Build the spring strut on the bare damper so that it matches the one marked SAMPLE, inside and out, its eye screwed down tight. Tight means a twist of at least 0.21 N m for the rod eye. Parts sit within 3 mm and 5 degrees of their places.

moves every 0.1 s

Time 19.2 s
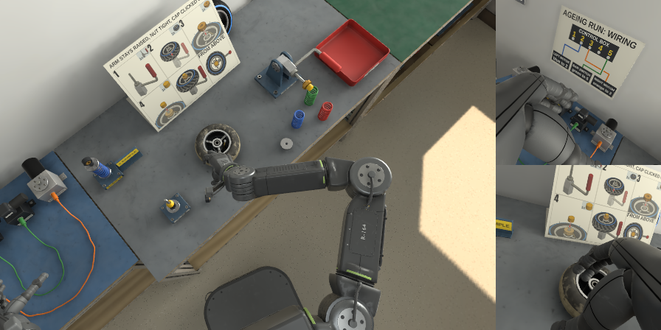C573 R471735321463593493472496596056t512505604i520574605m506574605r492534555l482532551e568687301 L381675246494554584599495510080t513510603i518411604m503411605r489410602l476412586e396661137

R564506533501522504500e548505483
R564505533501522503500
R564505533501522503500
R564505533500522504500
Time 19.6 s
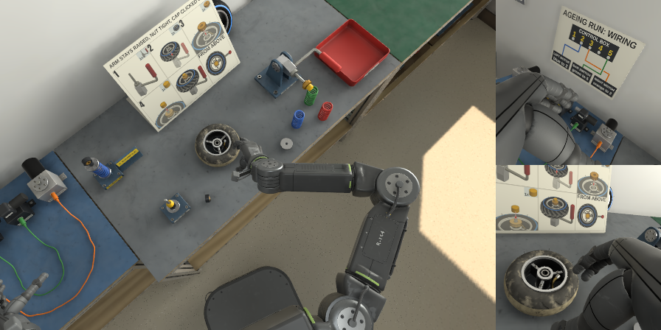C573 R491736333459591503497495600056t512505604i520574605m506574605r492534555l482532551e583689295 L381675246494554584599495510080t513510603i518411604m503411605r489410602l476412586e396662137

R564505532501522504500
R564506532501522504500
R563505532501522504500
R563505533501522504500
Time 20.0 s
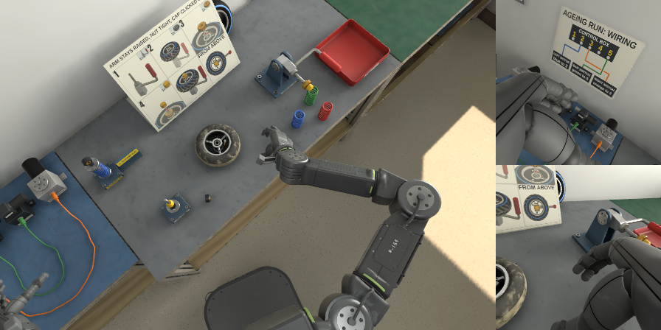C573 R512738344456589514522495598056t512505604i520574605m506574605r492534555l482532551e595691288 L381675246494554584599495510080t513510603i518411604m503411605r489410602l476412586e396662137

R563505533501521504500
R563505533501522504500e518499484
R563505532500522504500
R562506532501522504500
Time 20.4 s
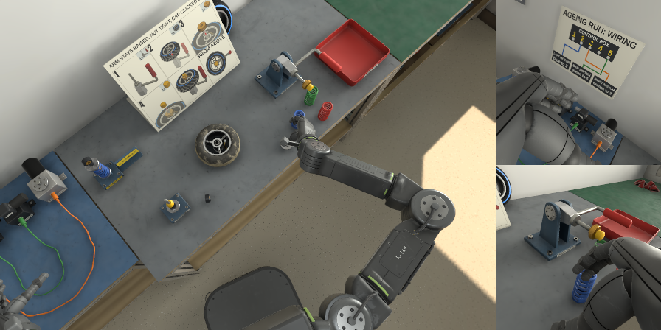C573 R532740356457587525545496589056t512505604i520574605m506574605r492534555l482532551e601691282 L381675246494554584599495510080t513510603i518411604m503411605r489410602l476412586e396662138

R559509532501523504500
R550517531501523504500
R539524530501523504500
R523529524501519503500
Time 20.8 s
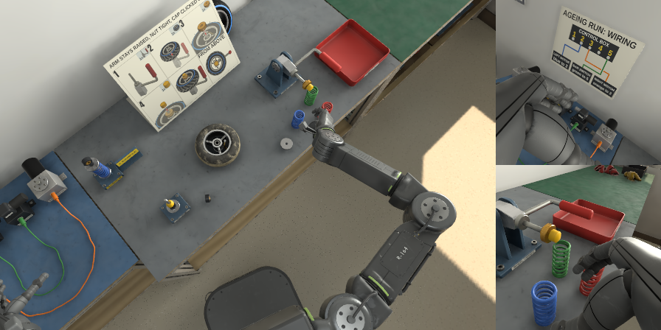C573 R548745367460584536566499575056t512505604i520574605m506574605r492534555l482532551e603692281 L381675246494554584599495510080t513510603i518411604m503411605r489410602l476412586e396662138

R508528517501515502500
R500520509501510501500
hold
R498503500500502500500
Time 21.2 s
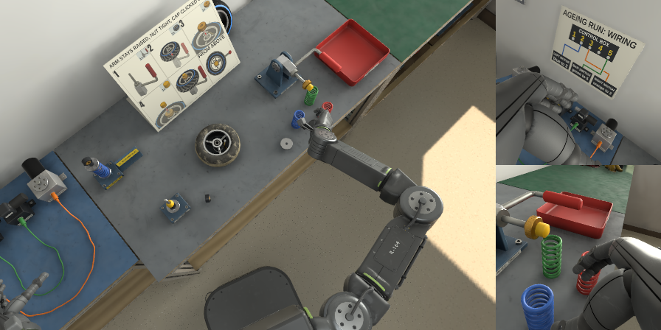C573 R548752371463584541574499568056t512505604i520574605m506574605r492534555l482532551e598695284 L381675246494554584599495510080t513510603i518411604m503411605r489410602l476412586e396662138

hold
R500500499
hold
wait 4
R493507505
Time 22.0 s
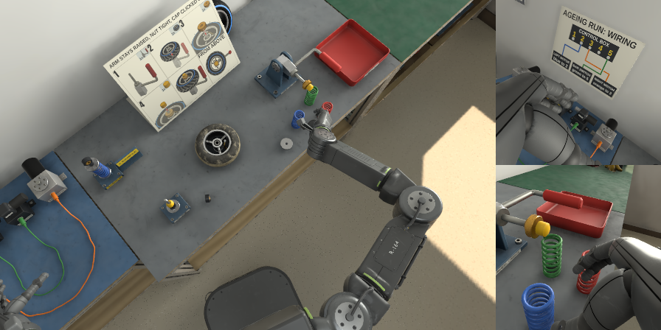C573 R548752371463584540574500568056t512505604i520574605m506574605r492534555l482532551e598695285 L381675246494554584599495510080t513510603i518411604m503411605r489410602l476412586e396662138

R488514510
R484519514
R484519515t500504500i500497500m500497500e477508516
R487518513t500506500i500495500m500495500e480506513
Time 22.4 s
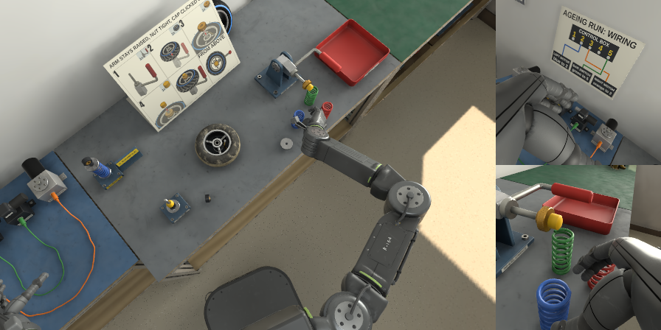C573 R544757375463584540574500568055t512506604i520573605m506573605r492534555l482532551e592698289 L381675246494554584599495510080t513510603i518411604m503411605r489410602l476412586e396662138

R489515510i500495500
R494509506t500505500i500495500m500495500
R497504502t500504500i500495500m500495500
Rt500504500i500495500
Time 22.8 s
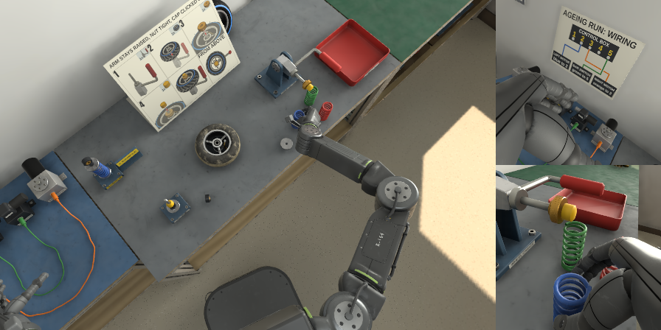C573 R541761378463584540574500568042t513512604i520567605m505567605r492534555l482532551e588699291 L381675246494554584599495510080t513510603i518411604m503411605r489410602l476412586e396662137

R500500499t500504500i500495500m500496500
Rt500504500i500495500m500496500
Rt500504500i500495500m500496500
Rt500499500i500498500m500496500
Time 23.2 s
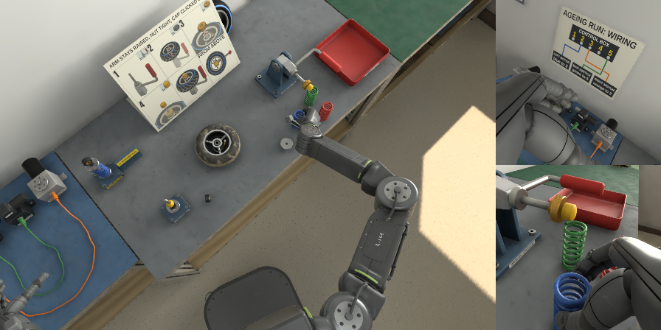C573 R541762378463584540574499568034t513515604i520562605m505562605r492534555l482532551e588699291 L381675246494554584599495510080t513510603i518411604m503411605r489410602l476412586e396662137

Rt500501500i500499500m500500501
Rt501508499i500497499m500498499r500500499l500501499
R500499499t501516497i499493498m500495498r500500497l500500498
R500495499t501519496i499491498m500492497
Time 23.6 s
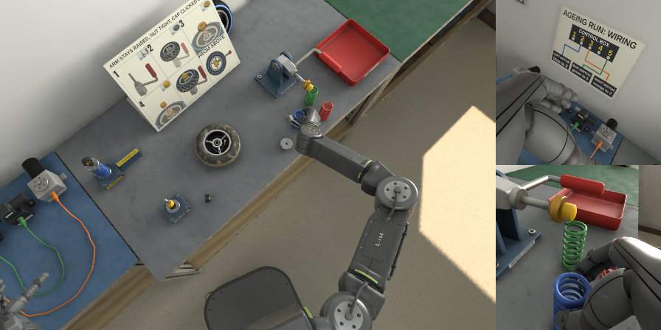C573 R541762378463584540574500568032t513516604i520561605m505562605r492534554l482533550e588699291 L381675246494554584599495510080t513510603i518411604m503411605r489410602l476412586e396662138

R500490499t501517496l501500498
R501481499t502518496i499490498m499491498r500500498l501500498
R501475499r500500498
R501471499r500500498l500500498
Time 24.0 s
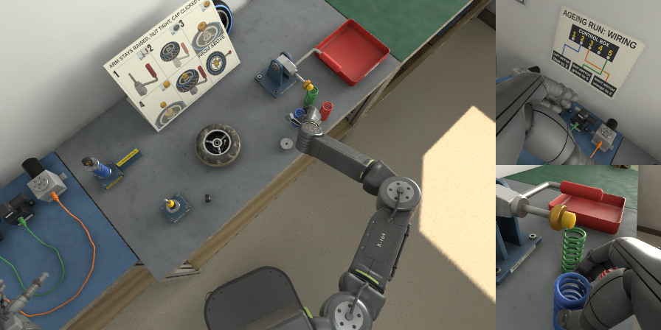C573 R541757378463584540574499568031t512517604i520561605m505561605r492534552l483533547e589698291 L381675246494554584599495510080t513510603i518411604m503411605r489410602l476412586e396662137

R500473499r500500498l500500498
R500481499
Rr500500498l500500498
hold
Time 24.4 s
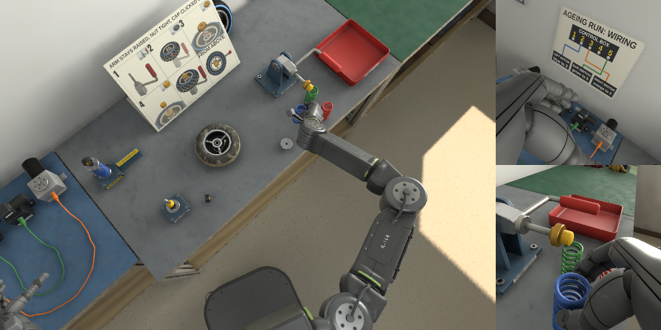C573 R541751377463584540574500568031t512517604i520561605m505561605r492534550l483533545e590695290 L381675246494554584599495510080t513510603i518411604m503411605r489410602l476412586e396662137

hold
Rr500501499l500501499
hold
R495496495500498501500
R485492488500495501500
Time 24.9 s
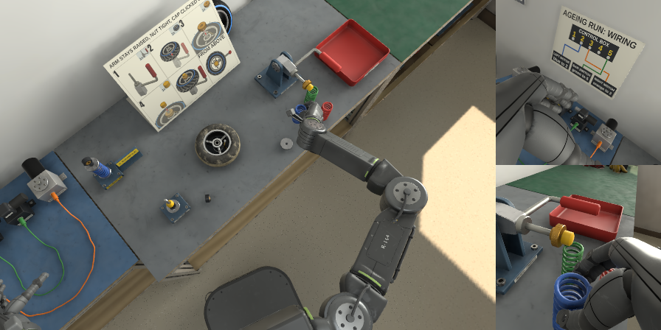C573 R540750377463584540573500568031t512517604i520561605m505561605r492535548l482534544e590695290 L381675246494554584599495510080t513510603i518411604m503411605r489410602l476412586e396662137

R472487479500491500500r499501499l500501499
R459483470500487500500
R451480464500484500500
R446478461500482500500
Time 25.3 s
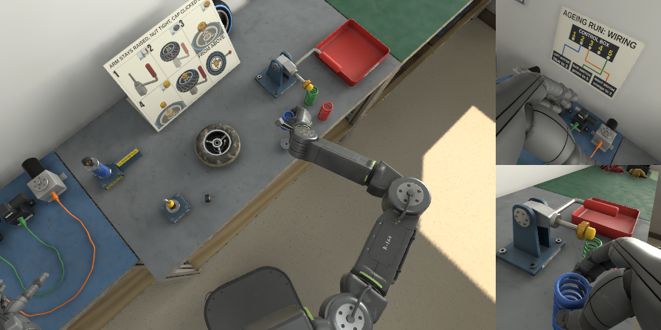C573 R528745368458584535563500578031t512517604i520561605m505561605r491536547l482535543e591694290 L381675246494554584599495510080t513510603i518411604m503411605r489410602l476412586e396662137

R445478460500481500500e495491504
R444477459499481500500
R444477459499481501500
R443477459499481501500
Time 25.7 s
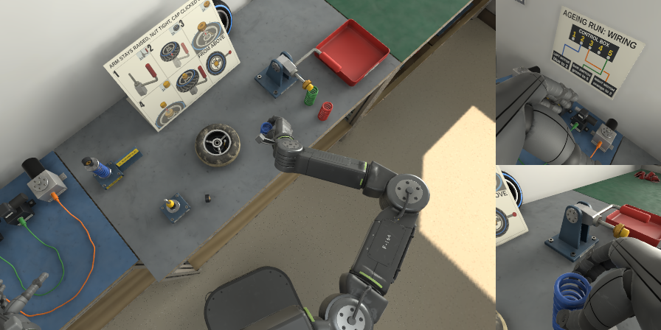C573 R510738354452584525545500589031t512517604i520561605m505561605r491536547l482535543e589691291 L381675246494554584599495510080t513510603i518411604m503411605r489410602l476412586e396661137

R444477459500482500500
R443477459500482500500
R444477459500481500500e477490514
R444477459500481500500e474489513
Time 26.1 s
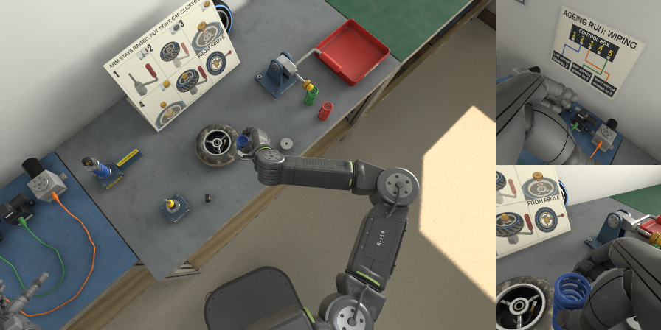C573 R491731341448584515527500596031t512517604i520561605m505561605r491536547l482535543e583689295 L381675246494554584599495510080t513510603i518411604m503411605r489410602l476412586e396661137

R444477459500481500500e469489514
R444478459500482500500e466490514
R444477460500482501500e464489513 Le500499501
R444478460499481501500e462487511
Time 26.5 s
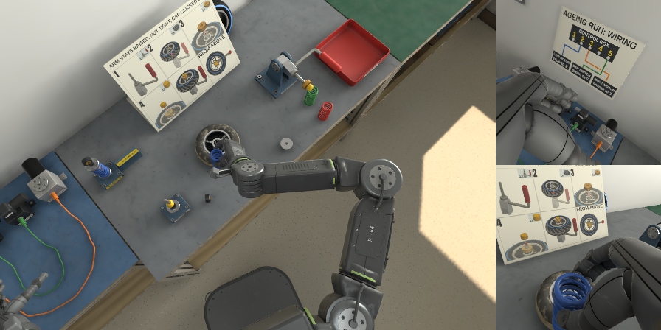C573 R472724327446584504506499600031t512517604i520561605m505561605r491536547l482535543e572686299 L381675246494554584599495510080t513510603i518411604m503411605r489410602l476412586e396661137

R444479459500481501500e459488510
R444479459500481500500
R443482459500482500500
R443487459500482500500
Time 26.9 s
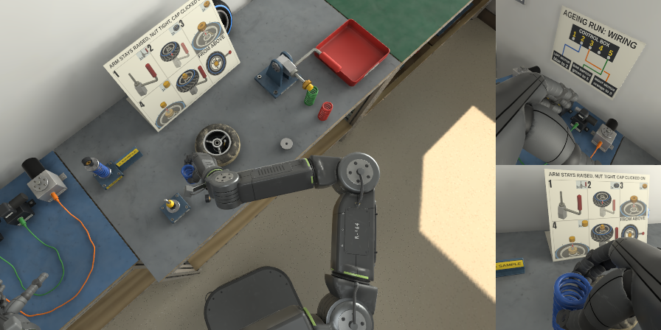C573 R456718315446584494488500599031t512517604i520561605m505561605r491536547l482535543e558682302 L381675246494554584599495510080t513510603i518411604m503411605r489410602l476412586e397661137

R445492460500482501500
R450498464500483501500
R461505471500485501500
R474512480500488501500
